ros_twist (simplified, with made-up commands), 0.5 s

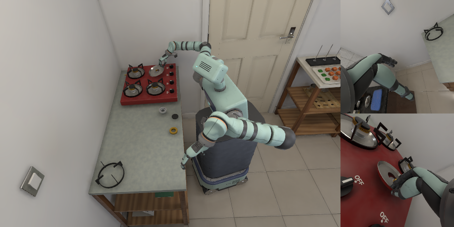R 296 -685 109, 13 0 -99, 99 2 13, 0, tips 10 32 104, 19 41 104, 6 44 104. L 399 426 385, 0 0 -100, -97 -25 0, 81, tips 13 10 103, 18 -89 104, 3 -90 105. Base. Camera 530 816 1118, -11 -67 -73, -96 26 -9

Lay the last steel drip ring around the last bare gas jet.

right_twist: {linear: {x: -0.012, y: 0.001, z: -0.046}, angular: {x: 0.00, y: 0.01, z: -0.02}}
right_gripper: {position: 0.000}
right_thumb: {thumb_x: 0.000, thumb_y: 0.003, thumb_z: -0.001}
right_index: {index_x: 0.000, index_y: 0.000, index_z: 0.000}
right_middle: {middle_x: 0.000, middle_y: 0.000, middle_z: 0.000}
left_twist: {linear: {x: 0.000, y: 0.000, z: 0.000}, angular: {x: 0.00, y: 0.00, z: 0.00}}
left_gripper: {position: 0.081}
left_thumb: {thumb_x: 0.000, thumb_y: 0.000, thumb_z: 0.000}
left_index: {index_x: 0.000, index_y: 0.000, index_z: 0.000}
left_middle: {middle_x: 0.000, middle_y: 0.000, middle_z: 0.000}
cmd_vel: {linear: {x: 0.000, y: 0.000}, angular: {z: 0.000}}
